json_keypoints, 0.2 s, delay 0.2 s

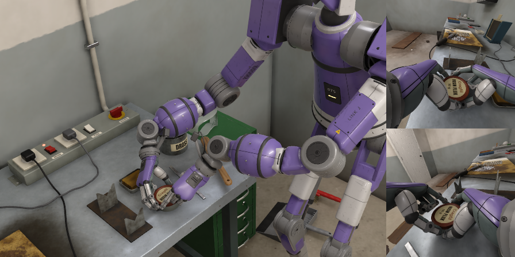R 495 -259 18, -10 70 -71, 99 16 3, 66, tips 11 8 124, 22 90 125, 7 88 125, -10 43 55. L 486 -243 35, 10 -61 -79, -96 -27 9, 47, tips 16 -8 124, 14 -97 126, 6 -44 67, -10 -42 60. Camera 1160 637 1031, -55 -62 -57, -71 70 -7
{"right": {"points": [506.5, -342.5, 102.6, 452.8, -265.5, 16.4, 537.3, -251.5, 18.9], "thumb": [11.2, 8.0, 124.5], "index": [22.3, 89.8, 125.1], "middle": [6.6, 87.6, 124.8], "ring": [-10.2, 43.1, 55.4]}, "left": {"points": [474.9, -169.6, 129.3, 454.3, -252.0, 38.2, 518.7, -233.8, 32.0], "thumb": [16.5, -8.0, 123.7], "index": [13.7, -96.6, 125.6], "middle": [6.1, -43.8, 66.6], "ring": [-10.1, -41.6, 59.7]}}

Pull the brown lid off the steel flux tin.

{"right": {"points": [504.4, -340.7, 100.9, 457.3, -262.7, 15.0, 527.3, -250.5, 17.2], "thumb": [16.9, 61.3, 107.7], "index": [22.0, 57.1, 121.1], "middle": [5.6, 54.7, 115.9], "ring": [-10.1, 42.6, 55.8]}, "left": {"points": [483.4, -167.4, 130.2, 465.4, -249.4, 40.7, 514.9, -235.5, 33.1], "thumb": [18.3, -43.1, 113.7], "index": [17.0, -56.4, 123.5], "middle": [6.0, -43.8, 66.5], "ring": [-10.1, -41.6, 59.4]}}
